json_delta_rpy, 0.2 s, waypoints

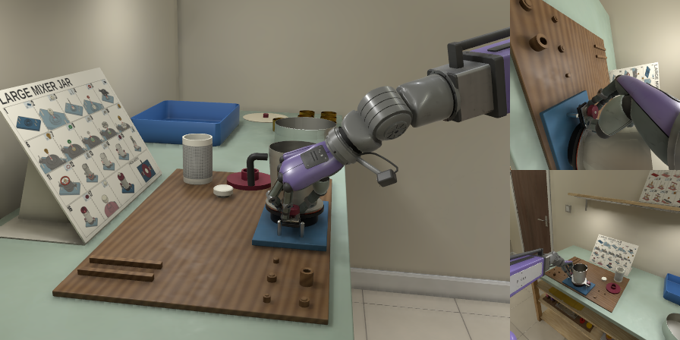R 667 93 76, 16 -48 -86, 94 34 -1, 20, tips 14 30 122, 25 64 123, 6 65 122, -8 28 67, -16 31 57. Base. Camera 707 933 406, 3 -95 -30, -100 -4 2

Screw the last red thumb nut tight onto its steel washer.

{"arm": {"position": {"x": 2.7, "y": -1.2, "z": 1.2}, "rotation": {"roll": -0.2, "pitch": -0.5, "yaw": -26.2}, "grip": 0.06, "thumb": {"thumb_x": 3.4, "thumb_y": 16.4, "thumb_z": -5.8}, "index": {"index_x": -2.8, "index_y": -9.4, "index_z": -2.7}, "middle": {"middle_x": -0.1, "middle_y": -7.3, "middle_z": -2.7}, "ring": {"ring_x": 0.0, "ring_y": 0.3, "ring_z": -1.9}, "little": {"little_x": 0.2, "little_y": 0.0, "little_z": 0.1}}, "base": {"forward": 0.0, "left": -0.1, "turn_left": 0.0}}
